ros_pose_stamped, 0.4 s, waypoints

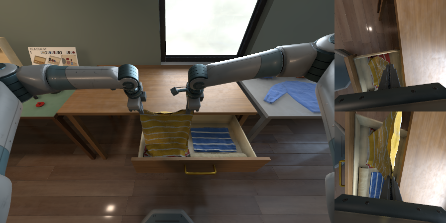R 612 -110 935, 29 0 -96, 96 0 29, 3. L 612 139 935, 29 0 -96, 96 0 29, 3. Base. Head 0 45. Camera 138 0 1414, 70 0 -71, 0 -100 0
right_pose: {position: {x: 0.6116, y: -0.1104, z: 0.9352}, orientation: {x: 0.699, y: 0.700, z: 0.103, w: 0.105}}
right_gripper: {position: 0.0028}
left_pose: {position: {x: 0.6116, y: 0.1393, z: 0.9348}, orientation: {x: 0.698, y: 0.701, z: 0.105, w: 0.103}}
left_gripper: {position: 0.0027}
base: {forward: 0.0000, left: 0.0000, turn_left: 0.000}
head: {pan: 0.001, tilt: 0.787}

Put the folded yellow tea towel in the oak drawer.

right_pose: {position: {x: 0.7018, y: -0.1101, z: 0.8123}, orientation: {x: 0.692, y: 0.693, z: 0.141, w: 0.143}}
right_gripper: {position: 0.0019}
left_pose: {position: {x: 0.7010, y: 0.1390, z: 0.8129}, orientation: {x: 0.692, y: 0.694, z: 0.142, w: 0.140}}
left_gripper: {position: 0.0003}
head: {pan: 0.001, tilt: 0.784}
